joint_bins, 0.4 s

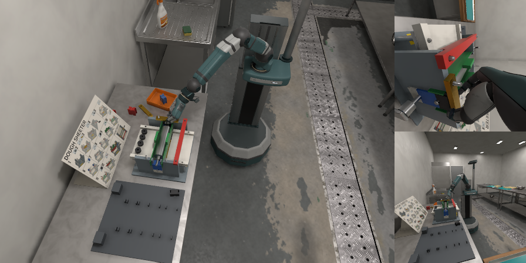R joints 41 43 79 4 -57, 615 -501 178, 1 -67 -74, 100 3 -1, 24, tips 15 20 124, 15 73 126, 6 44 72. Torso joints 645. Base. Camera 1497 -209 1305, -59 -8 -80, -17 99 2

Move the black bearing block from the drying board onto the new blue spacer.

118 122 121 142 129 64 128 127 128 128 129 128 128 127 129 128 128 128 128
